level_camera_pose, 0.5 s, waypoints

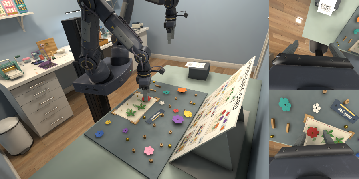R 8 466 677, 0 100 0, -21 0 -98, 61. L 211 293 1045, 0 100 0, -36 0 -93, 110. Base. Camera 522, -7 53 84, 99 13 0
R502617419500600500479500402061 L553573511500600500464500407110 B500500500

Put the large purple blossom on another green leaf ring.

R527613385500600500480500402061
